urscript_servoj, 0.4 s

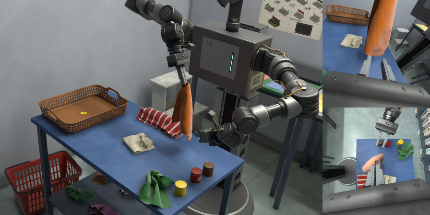R joints 123 13 -97 106 -51 22 -85, 464 55 333, 6 48 -88, 97 17 16, 2. L joints 91 48 -106 90 -40 56 40, 503 199 162, -31 -83 -47, -94 35 0, 29. Torso joints 703. Base. Camera 1591 918 947, -67 -58 -47, -68 73 7
servoj([2.1389, 0.2304, -1.6893, 1.8539, -0.8923, 0.3771, -1.4867]) # right
rq_move(249) # right
servoj([1.5894, 0.8439, -1.8536, 1.5624, -0.6979, 0.9859, 0.7020]) # left
rq_move(188) # left
set_torso([0.703])
set_base([0.000, 0.000, 0.0000])

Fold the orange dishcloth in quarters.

servoj([2.1572, 0.2318, -1.7137, 1.8507, -0.8715, 0.3968, -1.7211]) # right
rq_move(255) # right
servoj([1.5886, 0.8450, -1.8526, 1.5635, -0.6972, 0.9833, 0.7028]) # left
set_base([0.000, 0.000, 0.0003])
